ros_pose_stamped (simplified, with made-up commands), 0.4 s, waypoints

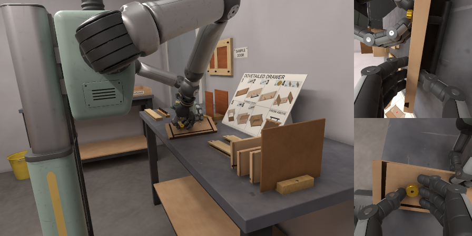R 386 247 857, 2 60 -80, 98 14 13, 19, tips 0 -20 145, 23 16 146, 0 17 146, -23 17 146. L 476 288 854, -8 -88 -47, -1 48 -88, 12, tips 0 16 144, 23 -14 146, 0 -14 146, -23 -15 146. Base. Camera 41 -772 1141, 29 93 -22, 95 -32 -7
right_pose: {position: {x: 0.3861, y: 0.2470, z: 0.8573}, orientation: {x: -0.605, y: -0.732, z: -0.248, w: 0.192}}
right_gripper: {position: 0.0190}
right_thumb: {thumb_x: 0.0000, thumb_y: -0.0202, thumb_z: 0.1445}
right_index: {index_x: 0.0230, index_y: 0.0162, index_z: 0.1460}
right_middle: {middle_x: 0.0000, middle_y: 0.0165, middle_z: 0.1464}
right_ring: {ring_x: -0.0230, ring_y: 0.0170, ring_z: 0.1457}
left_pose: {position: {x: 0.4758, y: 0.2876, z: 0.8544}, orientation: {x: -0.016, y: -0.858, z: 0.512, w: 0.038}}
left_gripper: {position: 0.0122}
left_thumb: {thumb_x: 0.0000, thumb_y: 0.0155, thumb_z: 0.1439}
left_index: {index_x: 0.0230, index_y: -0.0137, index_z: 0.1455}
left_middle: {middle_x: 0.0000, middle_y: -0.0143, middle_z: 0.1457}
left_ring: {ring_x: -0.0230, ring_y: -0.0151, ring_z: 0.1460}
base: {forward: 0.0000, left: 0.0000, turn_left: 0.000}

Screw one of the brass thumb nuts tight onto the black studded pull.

right_pose: {position: {x: 0.3855, y: 0.2476, z: 0.8571}, orientation: {x: -0.677, y: -0.666, z: -0.226, w: 0.216}}
right_gripper: {position: 0.0020}
right_thumb: {thumb_x: 0.0000, thumb_y: -0.0082, thumb_z: 0.1402}
right_index: {index_x: 0.0230, index_y: 0.0105, index_z: 0.1446}
right_middle: {middle_x: 0.0000, middle_y: 0.0104, middle_z: 0.1443}
right_ring: {ring_x: -0.0230, ring_y: 0.0116, ring_z: 0.1445}
left_pose: {position: {x: 0.4760, y: 0.2874, z: 0.8545}, orientation: {x: -0.015, y: -0.858, z: 0.513, w: 0.037}}
left_gripper: {position: 0.0000}
left_thumb: {thumb_x: 0.0000, thumb_y: -0.0059, thumb_z: 0.1333}
left_index: {index_x: 0.0230, index_y: -0.0029, index_z: 0.1415}
left_middle: {middle_x: 0.0000, middle_y: -0.0014, middle_z: 0.1400}
left_ring: {ring_x: -0.0230, ring_y: -0.0020, ring_z: 0.1408}
